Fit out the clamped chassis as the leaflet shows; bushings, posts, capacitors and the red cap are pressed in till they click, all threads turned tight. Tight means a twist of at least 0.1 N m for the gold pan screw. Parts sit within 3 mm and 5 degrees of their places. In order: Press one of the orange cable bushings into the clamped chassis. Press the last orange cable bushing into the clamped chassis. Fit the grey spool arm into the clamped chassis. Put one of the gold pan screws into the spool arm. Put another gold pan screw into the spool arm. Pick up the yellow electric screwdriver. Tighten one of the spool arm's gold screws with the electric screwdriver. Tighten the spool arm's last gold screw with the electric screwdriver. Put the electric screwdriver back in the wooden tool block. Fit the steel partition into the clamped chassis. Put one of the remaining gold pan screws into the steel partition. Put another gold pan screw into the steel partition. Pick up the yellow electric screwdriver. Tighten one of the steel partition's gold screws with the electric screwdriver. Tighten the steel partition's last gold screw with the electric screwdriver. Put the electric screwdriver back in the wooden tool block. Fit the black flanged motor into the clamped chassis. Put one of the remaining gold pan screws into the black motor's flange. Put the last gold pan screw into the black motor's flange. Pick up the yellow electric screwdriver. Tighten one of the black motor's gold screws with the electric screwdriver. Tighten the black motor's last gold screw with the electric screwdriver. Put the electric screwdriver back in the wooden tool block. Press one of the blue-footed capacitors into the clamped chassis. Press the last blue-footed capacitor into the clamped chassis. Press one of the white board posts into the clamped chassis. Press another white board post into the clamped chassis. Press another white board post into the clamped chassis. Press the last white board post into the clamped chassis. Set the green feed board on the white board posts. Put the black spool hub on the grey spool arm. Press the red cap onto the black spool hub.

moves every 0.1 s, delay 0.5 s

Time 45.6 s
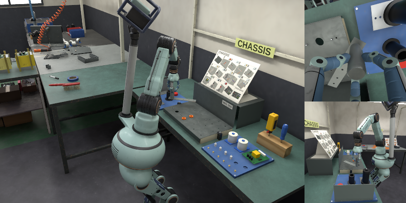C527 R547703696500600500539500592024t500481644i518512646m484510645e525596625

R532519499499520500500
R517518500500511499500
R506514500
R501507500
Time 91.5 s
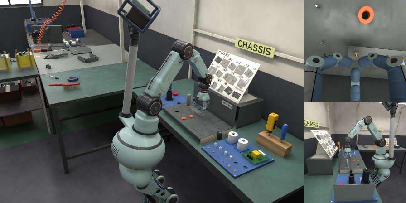C527 R596718651501600502497498600015t500485633i513507632m487508632e545597610

R526476462506513499500
R527477462506513498500
R529476463505514498500
R529476465505514498500
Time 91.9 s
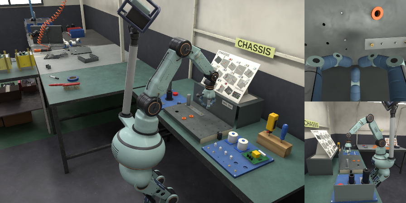C527 R605706635502599511516489598015t500485633i513507632m487508632e541591598

R527478470504512498500
R524480474503510498500
R517486481502507499500
R510492489
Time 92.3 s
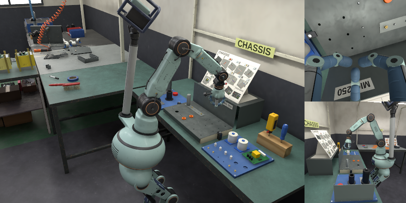C527 R615697620507598518533480592015t500485633i513507632m487508632e540589590

R505496495500501499500
hold
hold
hold
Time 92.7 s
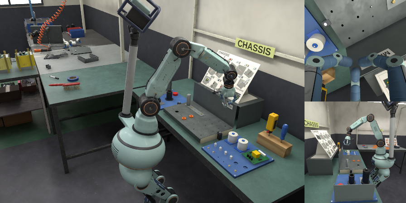C527 R626687608513597523547474584015t500485633i513507632m487508632e541589586

hold
Rt500492507i507504507m493504507
Rt500472516i525515516m476514516
Rt500452516i544526516m457525516
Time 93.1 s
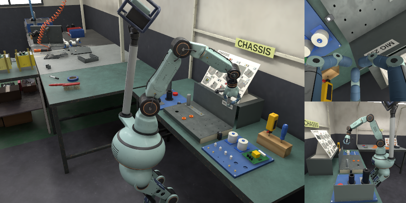C527 R628686606514596523549474583015t500485633i513507632m487508632e541589586

Rt500447507i545526508m455526508
Rt500459498i536521499m464521499
hold
Rm491505497
hold
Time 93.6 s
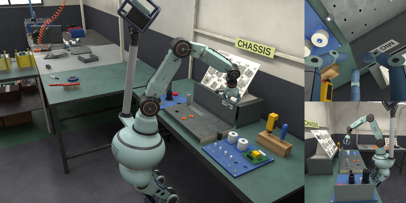C527 R628686606514596523548474583066t500459648i535520648m465520648e541589586

hold
hold
R505499497500501500500t500506500i495497499m505497500
R510498492500502500500t500513500i490494499m511494500
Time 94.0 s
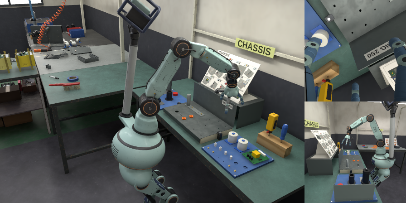C527 R628686606514596523548474583142t500418647i570541647m430541647e541589586

R519495484501504499500t500512500m510494500
R527492478503507498500t500510500i491495500m510494500
R534491473504510497500t500506500i489494500m510494500
R538490470505512496500t500505500i489494500m510494500
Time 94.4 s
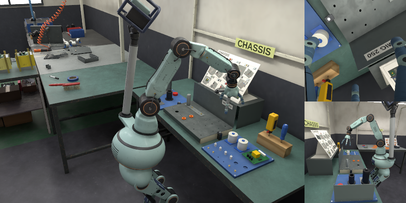C527 R629686605514596523549474583142t500419646i570540647m431540647e541589586

R539489469505512495500t500505500i490494500m510494500
R539488468505512495500t500507500i490494500m510494500
R538488468505512494500t500508500i489494500m510494500
R538489469505511494500t500508500i490494500m510494500
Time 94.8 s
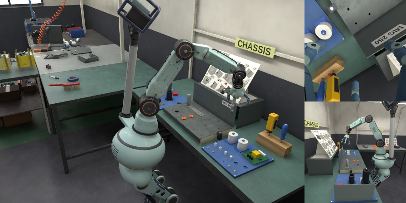C527 R640683596518595525556469577115t500433647i557533647m444532647e547592583

R539493471505511494500t500509500i495497500m504497500
R539498474504512494500t500509500i496497500m504498500
R534505481503510495500t500509500i496498500m504498500
R525511491502506497500t500502500i499499500m502499500
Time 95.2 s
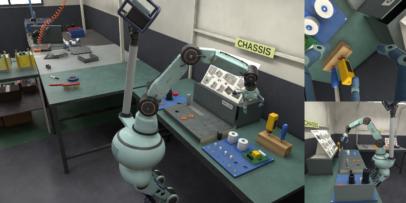C527 R657677582529592528567460563091t500441647i544525647m456525647e556598577

R516513498t500503500i493496499m507496499
R508512502500501499500t500505500i499499500m501499500
R503507502t500505500
Rt500501500i500501500m499500500
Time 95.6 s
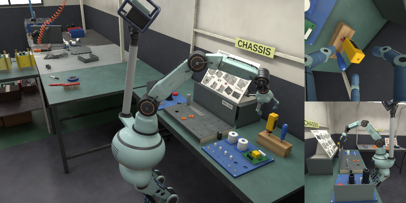C527 R675677571541587528573451548072t500453647i537521647m463521647e564606571

Rt500502500i501501500m499501500
hold
R500501501
R502504501
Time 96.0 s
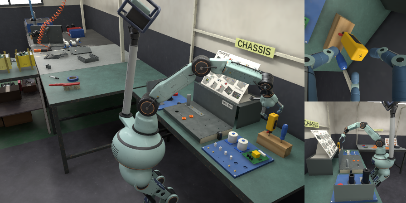C527 R678681571542587527573450547066t500457647i535520646m465520647e568610571

R504507501
R507513501499501499500
R509518502
R509520504
R510519505
R509520506
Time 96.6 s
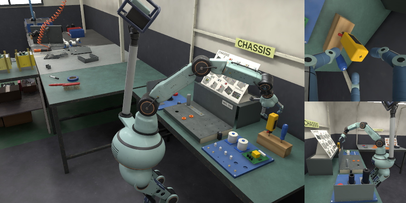C527 R679682572542586527573450547066t500459647i535521646m465520647e569611571

R509519506
R507515504
R505510503
hold
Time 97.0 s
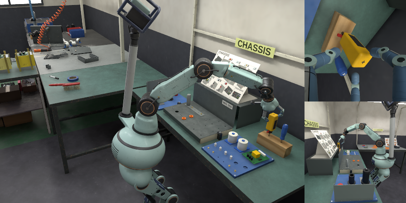C527 R683690573543586526573450547066t500459647i535521646m465520647e573616571

hold
Rt500505500i496497500m504497500
hold
Rt500506500m504497500
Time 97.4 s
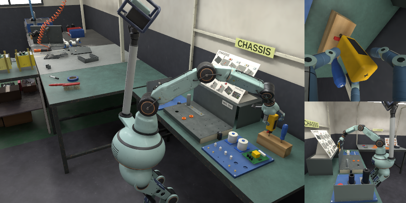C527 R686697575543586526573450547066t500459647i535521646m465520647e576621571

Rt500506500i496498500m505498500
Rt500506500i496498500m505498500
Rt500506500i496498500m505498500
Rt500506500i496498500m504497500
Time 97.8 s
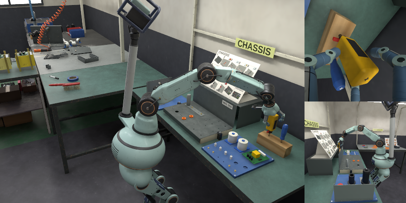C527 R687697575543586526573449547062t500461647i534519646m466519647e576621572

Rt500506500i496498500m504497500
Rt500509497i489494496m511493496
Rt500525488i469482483m531482482
Rt500538476i455474464m545474463
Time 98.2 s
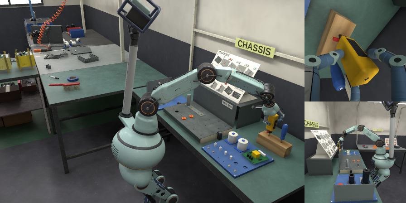C527 R687697575543586526573449547049t500469647i529517646m472516647e576621571

R500500500t500540472i453473458m547473457
R500499500500500500500t500538474i453474459m547474458
Rt500537475
Rm547475459
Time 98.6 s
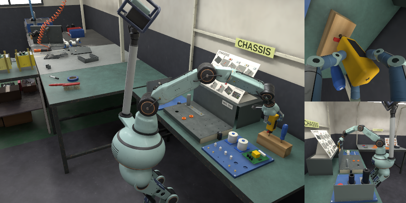C527 R687697575543586526573450547042t500473646i527515646m474515646e576621571

R500499500t500536476m547475458
hold
hold
hold
hold
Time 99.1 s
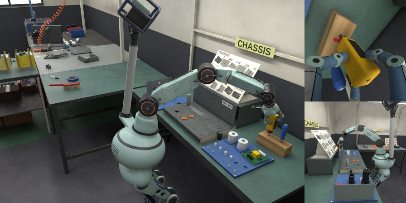C527 R687698575543587526573450547039t500476645i526515645m475514646e577621572

R500498500
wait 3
R500493500
R500485500i453475459m547476458
R500475500
R499467500
R499465500
R499466501
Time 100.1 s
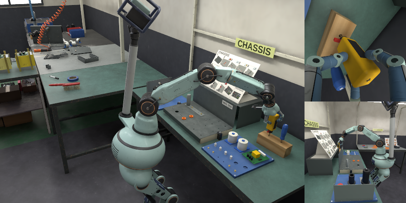C527 R687697575543587526573450547039t500476645i526514645m475514646e576621572

R495469504
R488472507500501500500
R474475513500502500500
R462477520500503500500
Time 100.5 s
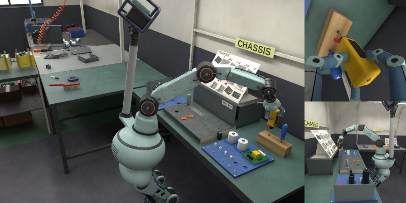C527 R686684575543587526573450547039t500476645i526515645m475514646e574618572

R455481523500504500500t500535478i452475459m548476458
R452486525500504500500
R453491526500503501500
R453493528500503501500
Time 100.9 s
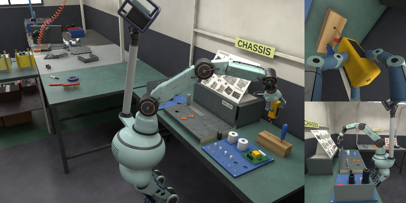C527 R681672578543586525574450545039t500476645i526515645m475514646e567609574

R454495529500503501500
R454496531500503501500
R456497532500503501500
R457498534500503501500i452476458m548476457
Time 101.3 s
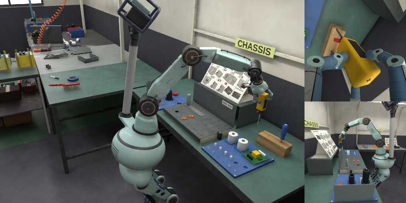C527 R663666588545586523575449541039t500476645i526515645m475514646e548592581

R459499536500503501500
R460499537501503501500
R461500539501503500500
R462500540500503500500
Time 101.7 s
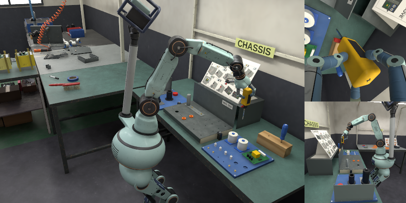C527 R644665601546586521578449538039t500476645i526515645m475514646e530584585

R464502540500503501500
R465504541500503501500
R465507541501503501500t500534479i452476457m549477457
R465508541501503500500
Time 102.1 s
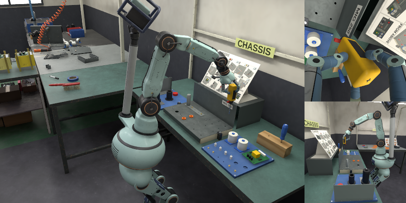C527 R624665619547586519580449533039t500476645i526515645m475514646e516580585

R467513539500503500500
R469518537500503501500
R477522528501502501500
R485524516
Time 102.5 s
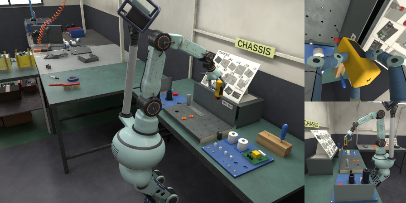C527 R610666635548586516581450530039t500476645i526515645m475514646e510579583

R493521507
R498515502
R500508500
R500502499t500533480i451476456m549477456
